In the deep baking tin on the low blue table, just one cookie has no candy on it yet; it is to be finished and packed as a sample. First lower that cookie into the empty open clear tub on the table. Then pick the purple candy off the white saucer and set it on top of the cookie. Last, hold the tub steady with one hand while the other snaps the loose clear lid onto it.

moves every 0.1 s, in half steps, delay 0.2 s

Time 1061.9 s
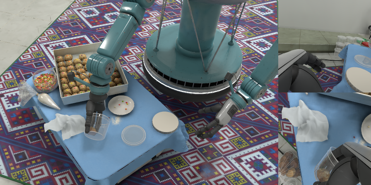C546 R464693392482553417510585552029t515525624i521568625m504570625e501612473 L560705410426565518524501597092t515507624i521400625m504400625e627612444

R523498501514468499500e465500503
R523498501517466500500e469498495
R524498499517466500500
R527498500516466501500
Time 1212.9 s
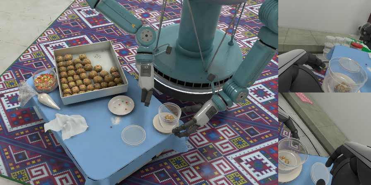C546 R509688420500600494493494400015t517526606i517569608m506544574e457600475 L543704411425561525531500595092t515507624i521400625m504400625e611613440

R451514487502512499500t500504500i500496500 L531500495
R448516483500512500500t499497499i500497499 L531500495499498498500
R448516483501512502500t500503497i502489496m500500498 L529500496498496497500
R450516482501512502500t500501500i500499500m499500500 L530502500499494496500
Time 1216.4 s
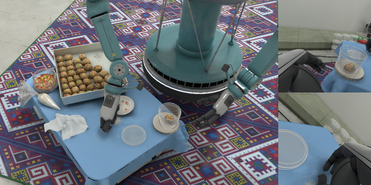C546 R479712410497600499460498408003t517534606i518559608m506543574e470606470 L560705422427566518524500597092t515507624i521400625m504400625e631612453

R501510502
R500508500
hold
R502502499
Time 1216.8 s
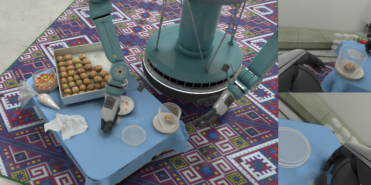C546 R479715410497600499460498408003t517534606i518559608m506543574e473607469 L560705422427566518524500597092t515507624i521400625m504400625e631612453

R500502500
hold
hold
hold
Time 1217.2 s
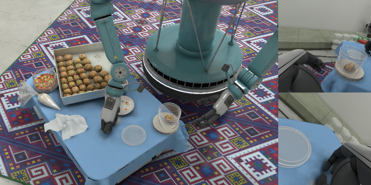C546 R479715410497600499460498408003t517534606i518559608m506543574e473607469 L560705422427566518524500597092t515507624i521400625m504400625e631612453

R499502498
R499504498
hold
R500502500
hold
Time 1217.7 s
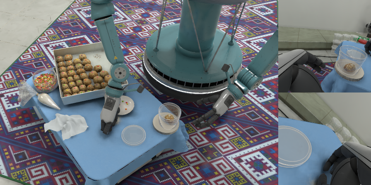C546 R479715410497600499460498408003t517534606i518559607m506543574e474607468 L560705422427566518524500597092t515507624i521400625m504400625e631612453

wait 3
Rt501500500i500501501
hold
hold
R500500500i499501501
hold
R498498501
hold
R497500502
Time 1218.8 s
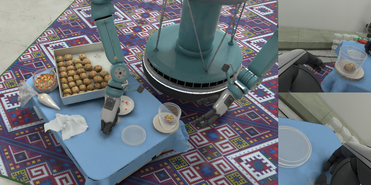C546 R479715410497600499460498408003t518534606i518560608m506543574e474607469 L560705422427566518524500597092t515507624i521400625m504400625e631612453

R500502500t499500500
Ri500500499
R500502500
hold
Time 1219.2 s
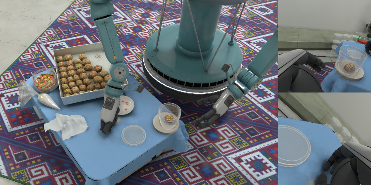C546 R478715410497600499460498408003t518534606i518560608m506543574e474607469 L560705422427566518524500597092t515507624i521400625m504400625e631612453

R500502500
hold
Ri500500501
Rt500501500i500499500
Rt501503499i501497499m500500497
Rt501505498i501496498
Rm500500497
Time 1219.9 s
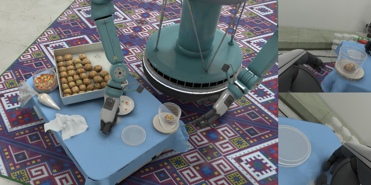C546 R478715410497600499460498408001t517535606i518559607m506543574e474607469 L561705422427566518524500597092t515507624i521400625m504400625e631612453

Rt500502500i500499500m500500497
Rt500496502i499503502m500500502
Rm500500502
Ri499503502m500499503
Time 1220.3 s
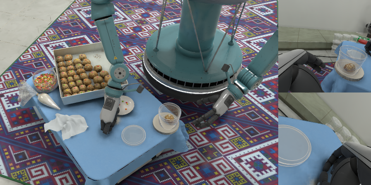C546 R478716410497600499460498408000t518538605i519557606m506543570e474607468 L560705422427566518524500597092t515507624i521400625m504400625e631612453

Rt500503501i500497501m500500502
hold
Rt500504500i501496500
Rt500504500i501495500
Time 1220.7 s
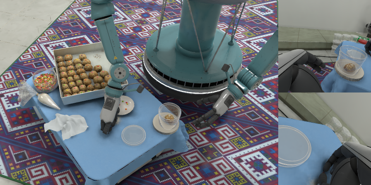C546 R478715410497600499460498408000t518537606i519556608m506543574e474607468 L561705422427566518524500597092t515507624i521400625m504400625e631612453

Ri500500501
Rt500500499i500499499m500500499
Rm500500498
Rm500500497
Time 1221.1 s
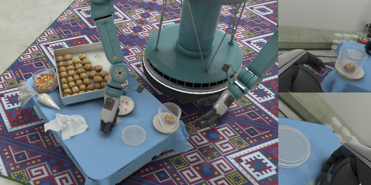C546 R478715410497600499460498408000t518539607i519555608m506543574e474607469 L560705422427566518524500597092t515507624i521400625m504400625e631612453

Rt500501500i500498500m500500497
Rt500501500
Rm500500498
hold
